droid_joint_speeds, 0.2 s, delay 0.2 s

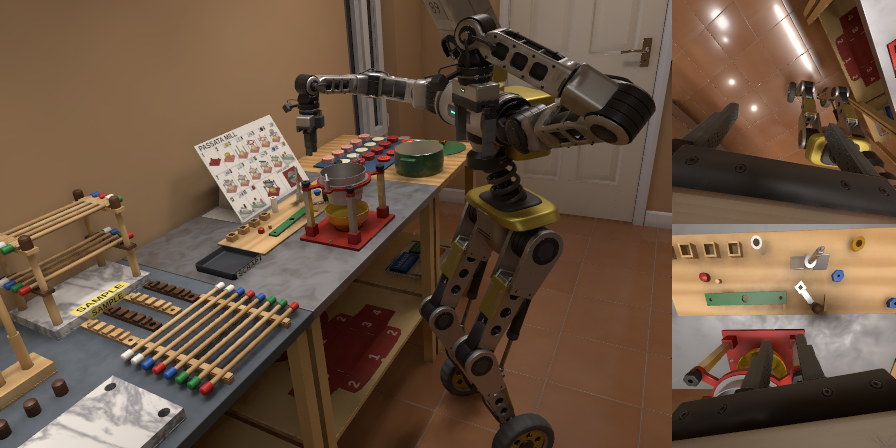R joints 95 71 -83 100 -89 98 64, 434 -379 226, 6 -2 -100, -58 -82 -2, 30. L joints 164 74 -116 124 134 -115 52, 240 300 390, 0 0 -100, -8 -100 0, 110. Torso joints 414. Base. Camera 762 1197 709, -21 -88 -43, -95 28 -10

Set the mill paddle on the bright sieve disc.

[-0.22, -0.12, -0.06, -0.87, -0.08, -0.20, -0.49, 0.73, 0.00, 0.00, 0.00, 0.00, 0.00, 0.00, 0.00, 0.00, 0.000, 0.000, 0.000, 0.00]
